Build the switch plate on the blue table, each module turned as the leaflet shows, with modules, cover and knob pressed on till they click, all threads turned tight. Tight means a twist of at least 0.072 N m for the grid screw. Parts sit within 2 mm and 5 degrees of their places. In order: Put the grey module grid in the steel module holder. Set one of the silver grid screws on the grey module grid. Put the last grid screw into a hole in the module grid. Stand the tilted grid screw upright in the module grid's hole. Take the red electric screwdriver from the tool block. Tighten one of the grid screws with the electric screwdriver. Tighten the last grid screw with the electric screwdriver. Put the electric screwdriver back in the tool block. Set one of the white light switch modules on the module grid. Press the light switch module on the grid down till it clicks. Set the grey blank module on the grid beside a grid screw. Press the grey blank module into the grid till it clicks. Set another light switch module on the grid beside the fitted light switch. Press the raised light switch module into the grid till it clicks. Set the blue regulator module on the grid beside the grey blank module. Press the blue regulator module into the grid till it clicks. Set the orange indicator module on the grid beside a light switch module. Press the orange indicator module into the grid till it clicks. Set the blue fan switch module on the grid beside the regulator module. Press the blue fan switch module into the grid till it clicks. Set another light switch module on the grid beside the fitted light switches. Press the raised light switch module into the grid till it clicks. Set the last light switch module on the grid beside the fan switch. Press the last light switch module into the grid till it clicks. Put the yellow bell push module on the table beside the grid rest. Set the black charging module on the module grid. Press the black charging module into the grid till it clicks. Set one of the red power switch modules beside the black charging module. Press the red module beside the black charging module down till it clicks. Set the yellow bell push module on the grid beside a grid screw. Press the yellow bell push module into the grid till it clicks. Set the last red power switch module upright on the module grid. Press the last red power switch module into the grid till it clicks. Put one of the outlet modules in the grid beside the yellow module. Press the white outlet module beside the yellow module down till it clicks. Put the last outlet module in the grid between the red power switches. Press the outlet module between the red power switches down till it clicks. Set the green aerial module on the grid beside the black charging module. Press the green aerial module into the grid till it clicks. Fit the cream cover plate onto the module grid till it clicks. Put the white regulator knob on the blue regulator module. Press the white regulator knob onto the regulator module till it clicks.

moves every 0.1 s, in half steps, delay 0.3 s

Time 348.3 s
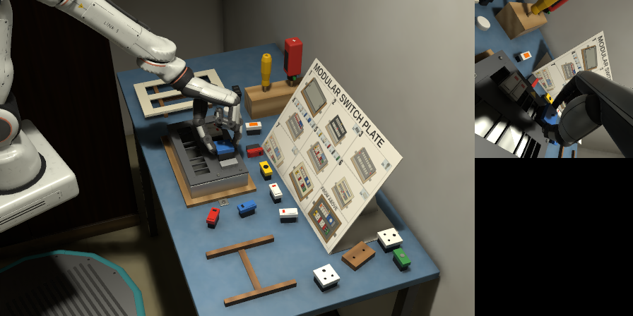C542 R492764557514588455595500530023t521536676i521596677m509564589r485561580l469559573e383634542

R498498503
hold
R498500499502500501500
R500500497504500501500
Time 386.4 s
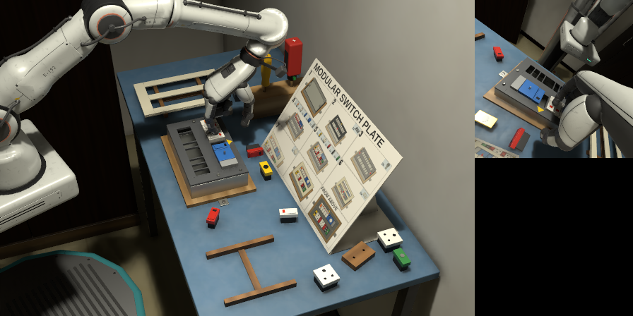C542 R496766578506600501405506470040t521524676i522608678m509562605r486557594l469555585e429670558

R516462457503452482500
R523476445505436479500
R526488437508428479500
R531492431512424479500
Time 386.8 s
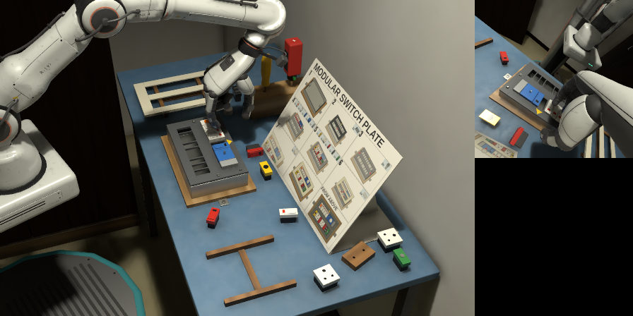C542 R498757574511599505411512456040t521524676i521608678m509562605r486558594l470555585e423661556

R532492429513426482500
R533496427513424485500
R535500429511422488500
R536504430507422490500
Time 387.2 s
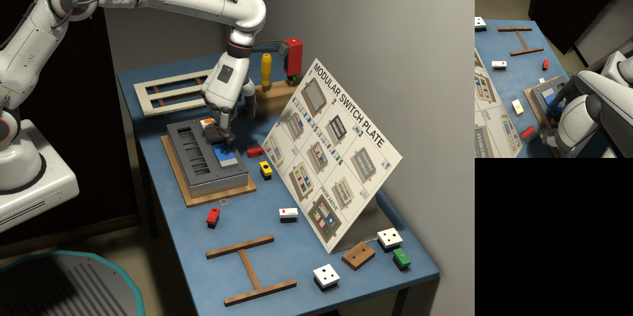C542 R505754562519596523449529419040t521524676i521608678m509562605r486558594l470555585e410648547

R538506434501424491500
R538510434497424490500
R537516435493424490500
R536520437488422486500
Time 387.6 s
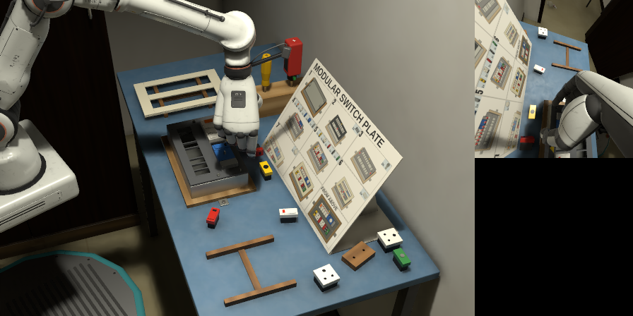C542 R512755548507592539505539408040t521524676i521608678m509562605r486558594l470555585e406644539

R535522441486426482500
R530522445486432478500
R522522452489442477500
R519520460492450477500
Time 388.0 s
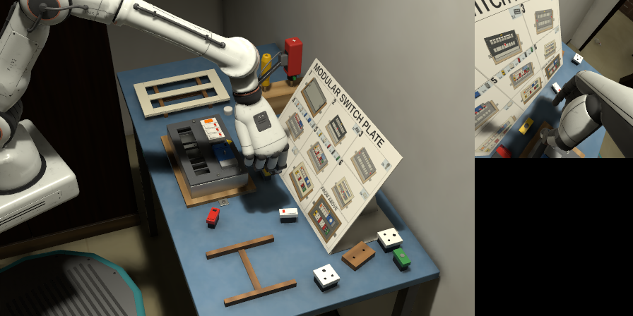C542 R520759534491594533559532426040t521524676i521608678m509562605r486558594l470555585e408645533

R515518466495458479500
R512514469497466483500
R510512473498470486500
R510512475499472487500
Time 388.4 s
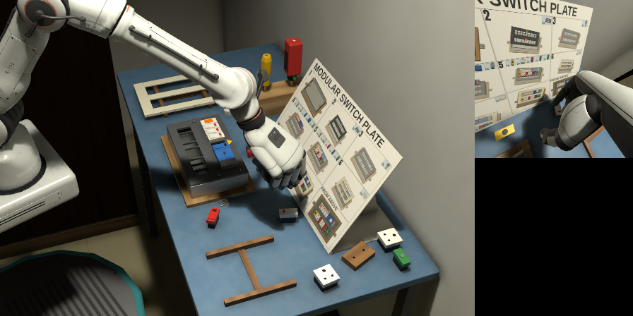C542 R526764524493597523589517457040t521524676i521608678m509562605r486558594l470555585e409646527

R508512479502474487500
R508512479502476487500
R508516479501476488500
R510520480501474488500
